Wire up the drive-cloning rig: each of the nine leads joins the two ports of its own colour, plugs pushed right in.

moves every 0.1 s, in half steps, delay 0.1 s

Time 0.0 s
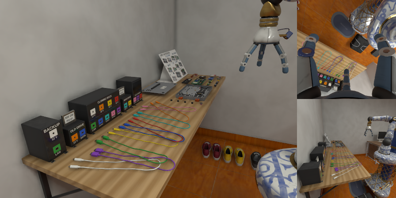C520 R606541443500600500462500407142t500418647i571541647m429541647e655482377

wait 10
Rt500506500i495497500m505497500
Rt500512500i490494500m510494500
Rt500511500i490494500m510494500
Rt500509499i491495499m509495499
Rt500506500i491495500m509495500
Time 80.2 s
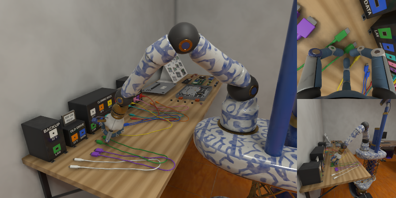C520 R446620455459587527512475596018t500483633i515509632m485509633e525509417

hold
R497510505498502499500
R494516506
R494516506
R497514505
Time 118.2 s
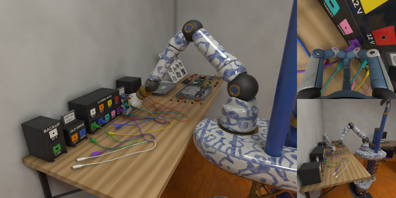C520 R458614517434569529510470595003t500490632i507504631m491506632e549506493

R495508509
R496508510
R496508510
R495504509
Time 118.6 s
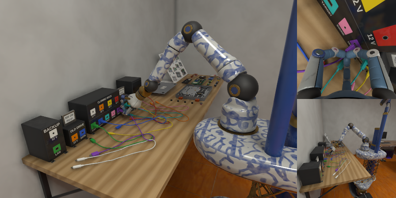C520 R457615518434569529510470595003t500490632i507504631m491506632e548508494

R493500507m502497498
R493496507
hold
R496500507t500503498i499500500m504498498
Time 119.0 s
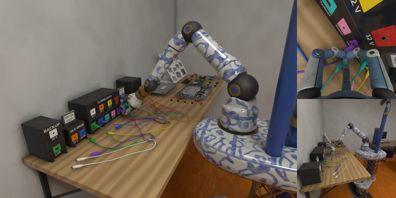C520 R457614518434569529510470595003t500489632i506503630m490505632e548508494

Rt500504498i498499499m505498497
hold
hold
hold
R498502503m505498498
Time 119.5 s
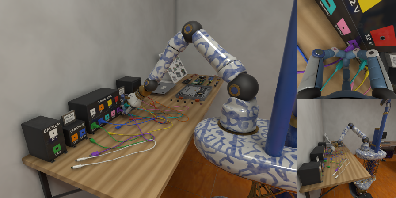C520 R457614518434569529510470595002t500489632i505503630m490505632e548507494

R502502501502498501500
R503506499507494500500i500500501m504498498
R501508498514494497500t500502499
R498506499511496497500i501500501m503498498
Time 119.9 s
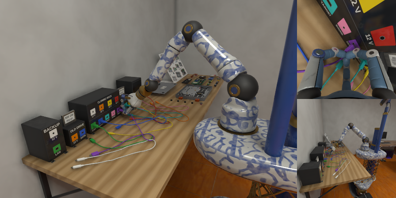C520 R457614518433568529508468594002t500490632i505503630m491506633e548507494

Rm502498499
R497504505i501501501
Rt500501500i501501501m502499499
R495504504
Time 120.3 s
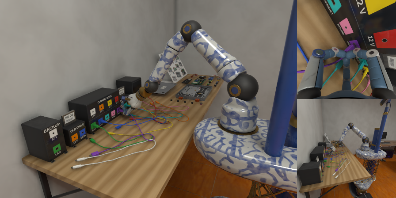C520 R457614518433568532506463593002t500490633i506503631m491506633e546507492

hold
R494502506m502499499
R493500507i501500501
R495500509
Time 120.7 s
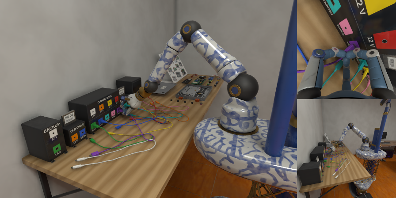C520 R457614518433568531506463593003t500490633i506504631m490505633e546507492

R495500509
hold
R496502507
hold
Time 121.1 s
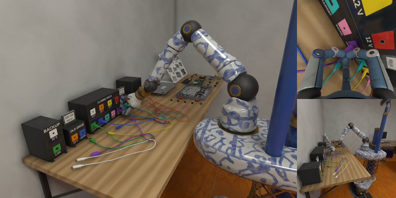C520 R457613518433568531506463593003t500489633i506504631m490505633e546507492

hold
hold
R492504509
R490504513501502503500
R487502513500504504500
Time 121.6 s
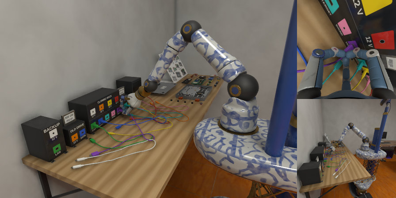C520 R457613519433568531506463593003t500489633i506503631m490504633e546507492

R483504516500504504500
R483504516501504505500
R482504517t500503499i500501500m503500499
R482506515t500504498i499500499m504499498
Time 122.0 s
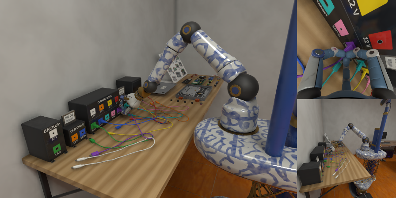C520 R455613520432566533510463592003t500489632i506503631m490505632e546508493

R481506516i498499499m505498498
Rt500505499i497499499m506497498
R482504515t500506499i497499499m506497498
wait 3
R482504517501502503500t500505499i499500499m505498498
R484504518501504503500t500501500i504502501m501500499
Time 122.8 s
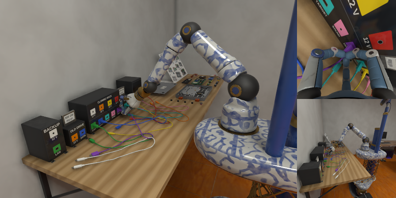C520 R455613520432566533509463592002t500488631i505503630m490505631e546509493

Rt500496501i509505502m496503501
R485500517500502500500t500494502i510506503m494504502
R493492512498502496500t500494503i510507504m494506503
R499484506495502492500t500495503i505504502m494506503
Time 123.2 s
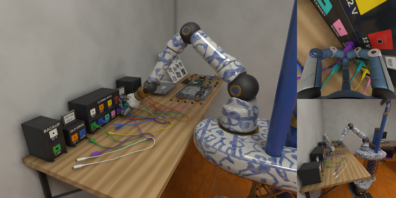C520 R455613521432565534511463592010t500485630i511506631m488504630e545509493

R505480499495500490500t500497503i502501501m498502501
R514480492494500487500t500500501
R521480492495500490500t500501500
R523484489497500493500t500502499
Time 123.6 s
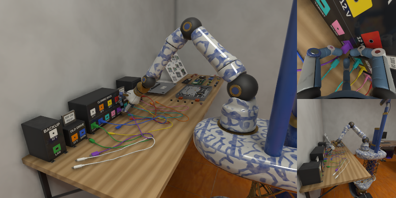C520 R457609520437571532509466594021t500480634i515509633m484510633e546503487

R531486488
R538480483499498497500i499499499m501499499
R540474485496492491500t500501500i499500500
R540472485496484484500
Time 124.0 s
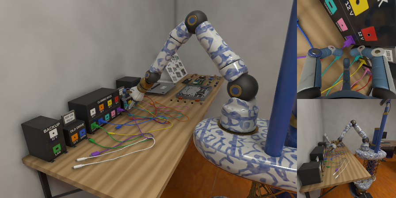C520 R464604516439573531507467594020t500482633i515509633m484509633e551496483

R542482486496478479500
R543498484495474478500m501500500
R538516488494472480500
R531530491494472480500
